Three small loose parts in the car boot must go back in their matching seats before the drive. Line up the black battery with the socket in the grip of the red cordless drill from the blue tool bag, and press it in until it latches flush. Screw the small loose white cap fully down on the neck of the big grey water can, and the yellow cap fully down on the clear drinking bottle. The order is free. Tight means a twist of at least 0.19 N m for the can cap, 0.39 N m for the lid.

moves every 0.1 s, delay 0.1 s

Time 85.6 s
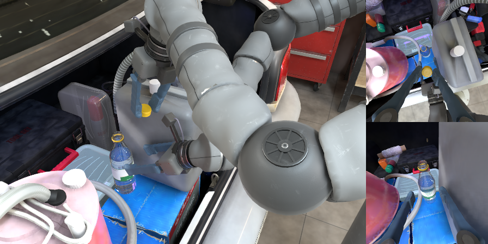C539 R473650402426552543550500587070e559574435 L482605397472594519580512559030e531560308

hold
R495504503
R489508506
R481513511
R475517514
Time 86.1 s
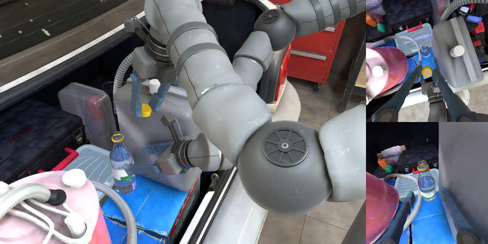C539 R472651403426552543550500587070e559574434 L482605397472594519580512559030e531560308

R473518515
R475517514
R478515513
R481513511
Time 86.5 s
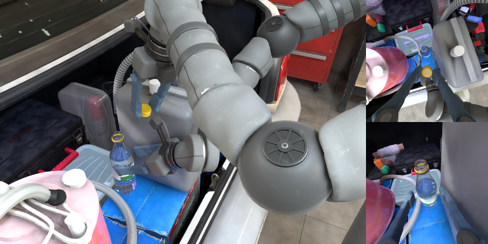C539 R464656407426552543550500586070e561576429 L482605397472594519580512559030e531560308

R484511509
R487508507
R491506504
R495504503
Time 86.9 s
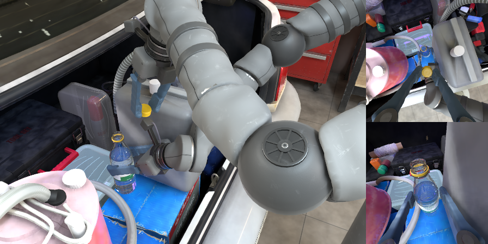C539 R459660410426552543550500586070e563579422 L482605397472594519580512559030e531560308

R497502501
hold
hold
R500500500500500500475
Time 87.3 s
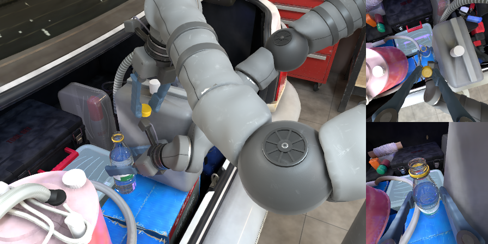C539 R457661411426552543550500587070e564580420 L482605397472594519580512559030e531560308

hold
hold
hold
hold
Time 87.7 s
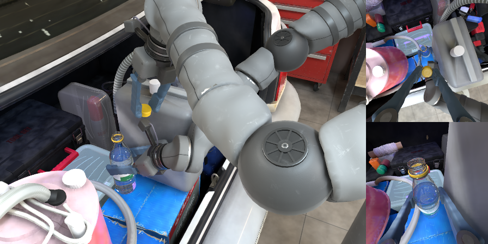C539 R457661411426552543550500587060e564580420 L482605397472594519580512559030e531560308

hold
hold
R501499499501499501500
R502499498502499503500
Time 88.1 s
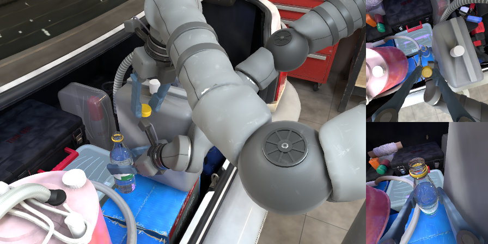C539 R457661411426552543550500587054e564580420 L482605397472594519580512559030e531560308

R504498496505497505500
R505497494507497506500 L500501500
R506497492508496507500 L498505500
R507497492509495507500 L495510499501500499500
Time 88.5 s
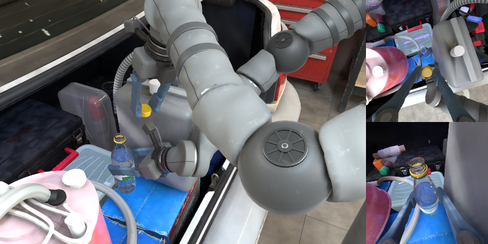C539 R458660410422546543548498588054e564581420 L482605397472594519580512559030e531560308

R507497492509495507500 L491519499
R507497492509495507500e509512498 L488526499503501498500
R507497492509496506500e510513495 L486531499503501498500
R507497492508496506500e510513495 L485533498503501498500
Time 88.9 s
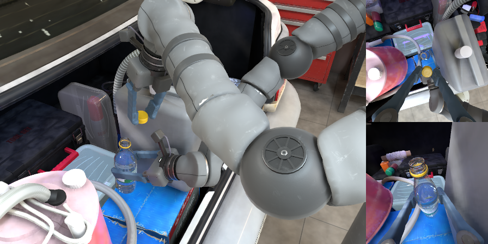C539 R460660407417535543543493590054e567584418 L479611397474594520580509559030e531563309

R505498493506497505500 L486532498503501498500
R504498495505497504500 L487531498503501498500
R502498497 L489525498
L492518499502501499500
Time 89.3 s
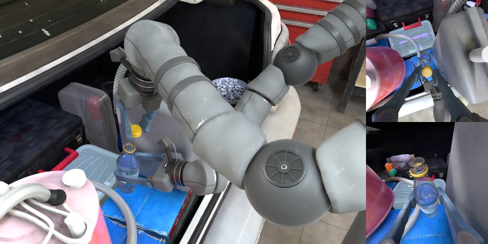C539 R462659405414528542541489591054e570587416 L474621396477594524581505558030e533568310

L495510500
hold
hold
hold
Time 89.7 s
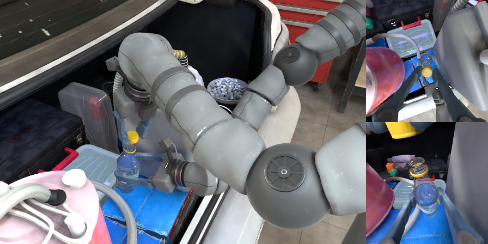C539 R462659405413528542540488591054e570588417 L473625396478594525582504557030e534571311

hold
L498505501500500499500
L496511502
L494518504500500498500
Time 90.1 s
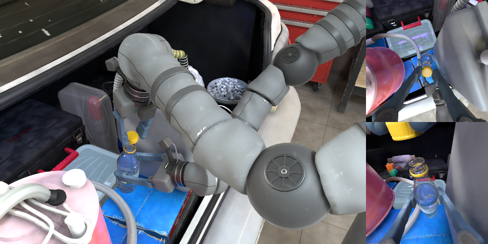C539 R462659405413528542540488591054e570588417 L472626396478594525582504557030e534571311

L494520505
L495519504
L496515504
L498511503
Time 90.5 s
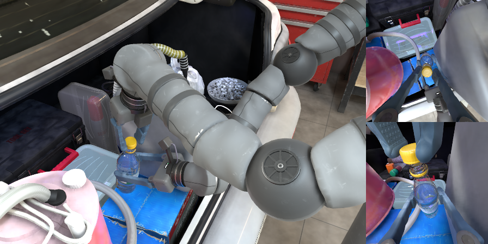C539 R462659405413528542540488591054e570588417 L471631397480595525582502557030e535572315

L498508502
hold
L500503500
hold
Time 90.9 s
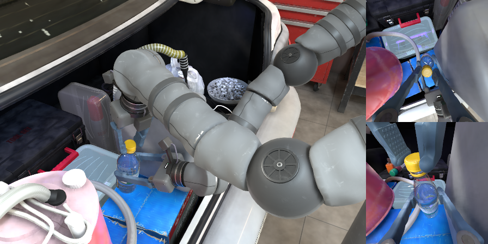C539 R462659405414528542540488591054e570588416 L470634398479595525582503557030e536573317

L500502500500501500500
L500502500499507501500
L500501500497514502500
L500501500495524505500
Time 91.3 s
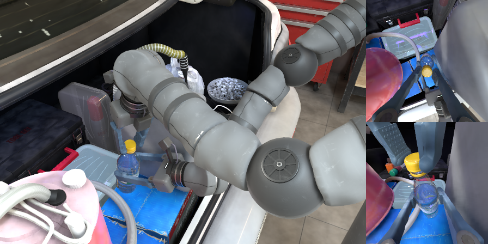C539 R462659405414528542540488591054e570588416 L470634398480595525584504555030e536573317

L500501500493534507500e494487498
L500502500492546509500e492483497
L500502500490555511500
L500502500489561512500
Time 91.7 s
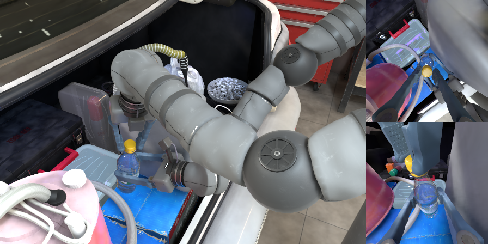C539 R462659405414528542540488591054e570588417 L470634398481595525597514520030e534570316

L501502500488563513500
L501502500488564513500
L501502500488564513500
L501502500488565513500
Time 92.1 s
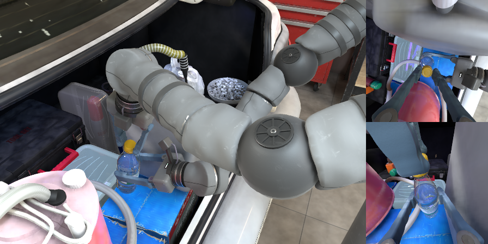C539 R462659405414528542540488591054e570588416 L470634398485596525585526454030e532564317

L501502500488565513500
L501502500488565513500
L501502500488565513500
L500502500488565513500
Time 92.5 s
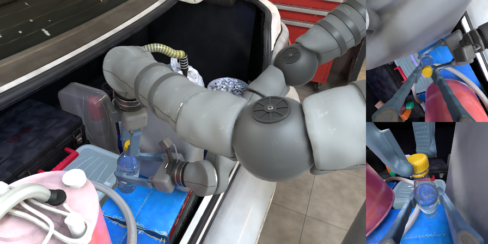C539 R462659405414528542540488591054e570588416 L470634398487597522530525408030e530559319

L500502500488565513500
L500502499488565513500
L500502499488565514500
L501502499488565514500
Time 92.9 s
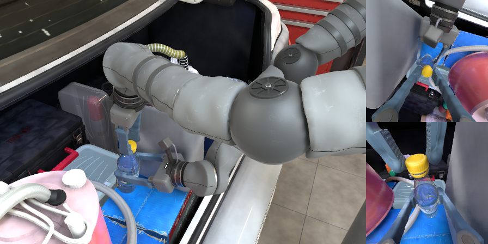C539 R462659405414528542540488591054e570588416 L470634398487597519461513409030e529555321

L500502500488565514500
L500502500487565513500
L500502500487565513500
L500502499488565513500
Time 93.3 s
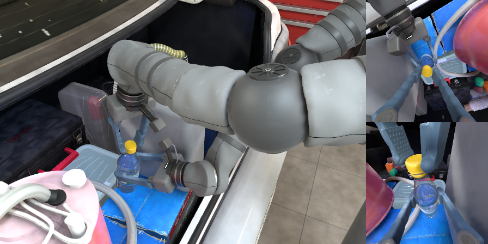C539 R462659405414528542540487591054e570588416 L470634398484597516411493455030e528551323

L500502499488565513500
L500502499488565513500
L500502499488563513500
L500502499490555511500
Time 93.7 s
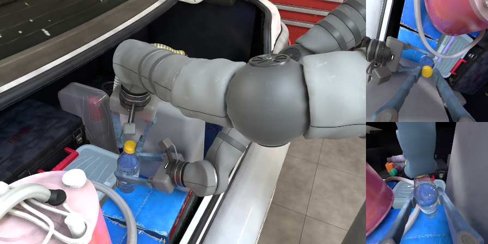C539 R462659405414528542540487591054e570588416 L470634399481597515406477524030e528548322

L500502499492545509500
L500502499493537507500
L500502499494534507500
L500502499494533507500
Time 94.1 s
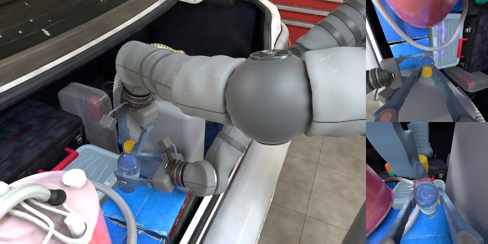C539 R462659405414528543541488590054e570588415 L470634399479596517431473567030e527546321

L499502499494531507500
L498502499496523506500
hold
hold
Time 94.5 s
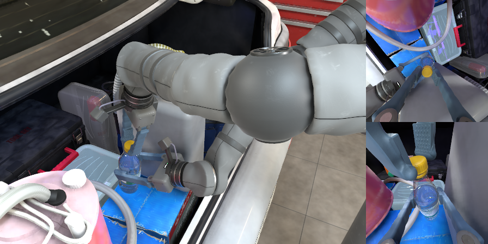C539 R462659406414527544542488590053e570588415 L470634398479596518454474585030e527545320

L499502499499504502500
R500500497499497500490
hold
hold
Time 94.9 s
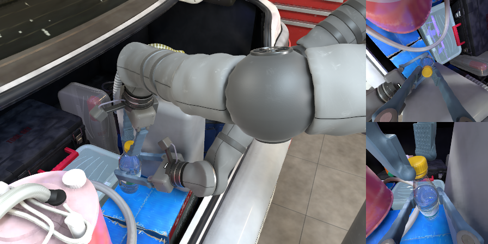C539 R462659406414527544542488590053e570588415 L470635398479596518457474587030e527545320

hold
hold
hold
hold
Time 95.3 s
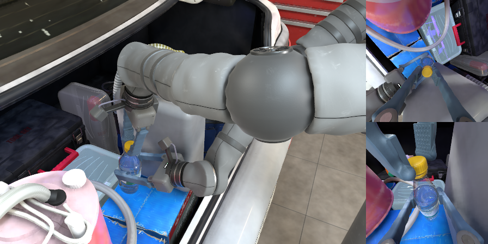C539 R462659406414528544542488590053e570588415 L470635398479596517457475587030e527545320

L498501500500502501516
hold
hold
hold
R500499498500498501500
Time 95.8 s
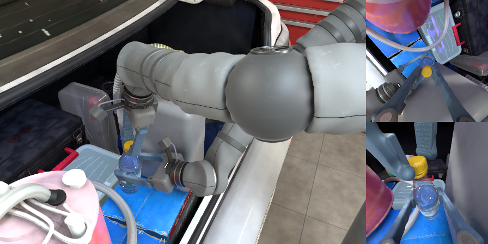C539 R462659405414528543541488590052e570588415 L470634399478596518458474587041e527545321

hold
L501494499e500500494
R501500499 L504484496
L506468493
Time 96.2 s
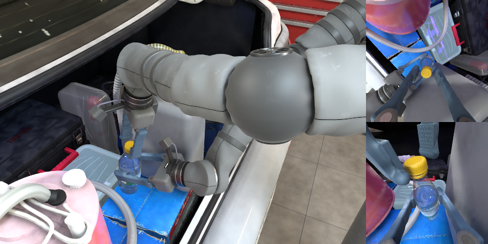C539 R462659405413527542540489591052e570588417 L470634398478596518459474587046e527545320

L509450490
R500500500499501499500 L511437488
R499500502498501498500 L513433486
R497500503496502497500 L512439487
